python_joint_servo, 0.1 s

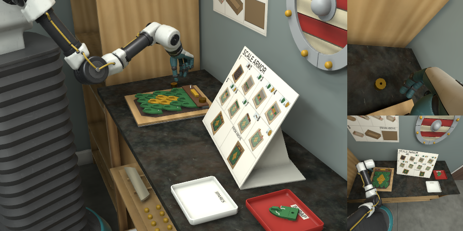R joints 18 20 91 31 -73 -18, 532 -322 66, 1 -1 -100, 95 32 0, 39, tips 15 20 124, 24 74 125, 6 74 125, -10 40 66, -21 39 60. Torso joints 456. Base. Camera -675 -1574 748, 61 66 -44, 72 -69 -4
arm.servo_j([0.318, 0.349, 1.584, 0.537, -1.279, -0.319])
arm.gripper.move(0.039)
arm.move_thumb(0.015, 0.020, 0.124)
arm.move_index(0.024, 0.074, 0.125)
arm.move_middle(0.006, 0.074, 0.125)
arm.move_ring(-0.010, 0.040, 0.066)
arm.move_little(-0.021, 0.039, 0.060)
torso.move(0.456)
base.move(0.000, 0.000, 0.000)

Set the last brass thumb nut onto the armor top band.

arm.servo_j([0.419, 0.337, 1.453, 0.727, -1.369, -0.673])
arm.move_thumb(0.016, 0.020, 0.124)
arm.move_index(0.024, 0.073, 0.125)
arm.move_ring(-0.010, 0.041, 0.066)
arm.move_little(-0.021, 0.039, 0.059)
